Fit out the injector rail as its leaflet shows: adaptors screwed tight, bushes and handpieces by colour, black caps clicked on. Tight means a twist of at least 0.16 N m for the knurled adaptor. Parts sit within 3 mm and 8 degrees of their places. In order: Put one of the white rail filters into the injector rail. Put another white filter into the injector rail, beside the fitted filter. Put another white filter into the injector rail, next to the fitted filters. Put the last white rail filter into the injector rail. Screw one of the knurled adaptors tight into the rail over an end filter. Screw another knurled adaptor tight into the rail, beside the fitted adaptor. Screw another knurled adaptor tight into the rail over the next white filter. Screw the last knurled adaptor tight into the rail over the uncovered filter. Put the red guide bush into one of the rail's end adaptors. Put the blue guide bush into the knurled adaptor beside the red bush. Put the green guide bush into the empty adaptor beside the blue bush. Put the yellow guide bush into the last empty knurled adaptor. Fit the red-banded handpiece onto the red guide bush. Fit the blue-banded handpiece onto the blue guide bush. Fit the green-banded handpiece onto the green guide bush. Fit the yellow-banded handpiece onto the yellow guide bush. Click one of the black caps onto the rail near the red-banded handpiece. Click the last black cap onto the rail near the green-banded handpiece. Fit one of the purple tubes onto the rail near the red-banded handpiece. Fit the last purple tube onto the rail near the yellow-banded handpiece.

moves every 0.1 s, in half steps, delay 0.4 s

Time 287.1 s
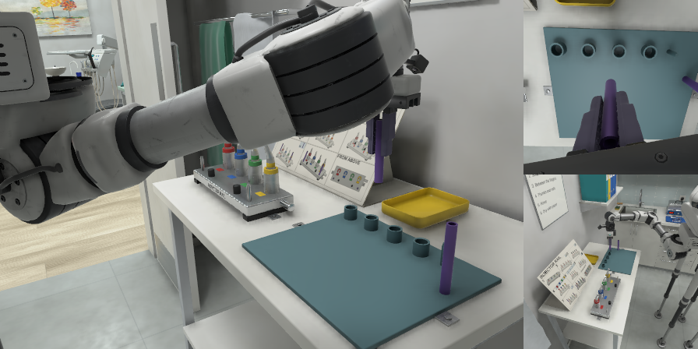C519 R546550424500600499569499428014e513509341

R427474579
R427474579
R427478579e501484574
R425482581
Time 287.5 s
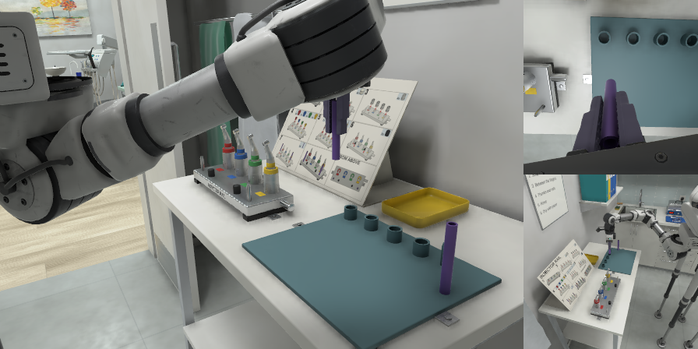C519 R530544441500600499569499428014e514503353

R425488581
R425492581e500512584
R425496581e498520591
R425500581
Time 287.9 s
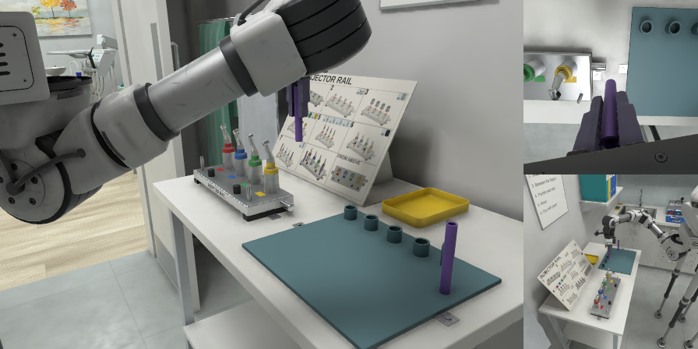C519 R515539458500600499569499428014e514498368

R423498581
R423500581
R425502581
R425504581
